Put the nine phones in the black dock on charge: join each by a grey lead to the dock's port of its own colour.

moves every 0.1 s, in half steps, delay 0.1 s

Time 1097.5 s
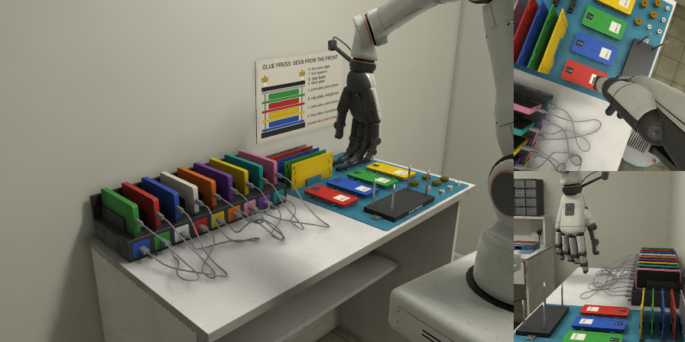C519 R547587551434570473561571535000t571629626i541678660m507602671r479610669l449629647e600491457

Rt487492502i500490505l511476446
Rt497496501m500500490l503501478
Rt499497501m500501492r500502493l501501493
R495500492502494500500m500502494r499502494
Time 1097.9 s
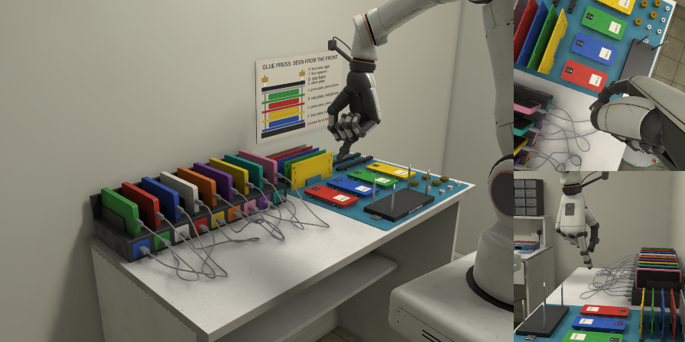C519 R547587551434570473561571535000t547613633i541658672m507556597r486551589l469552582e600491457

R485502481506480500500t500498500
R476502472510468501500t499499500
R472502470510466499500
R472502470510466499500
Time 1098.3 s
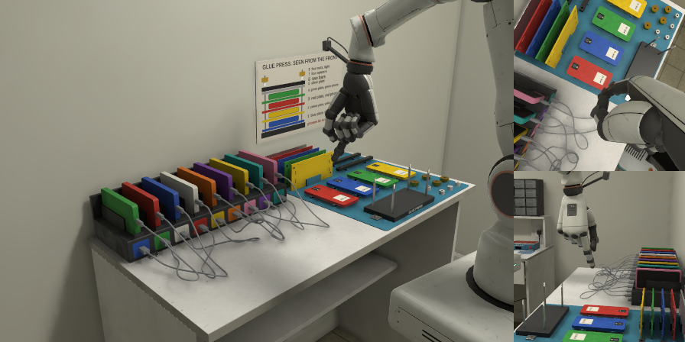C519 R544588548438571467555570546000t547611634i541656672m507557591r486553584l469553578e600490455

R472504472510466501500
R472502474512466501500
R472502474512466501500
R472504476510466501500
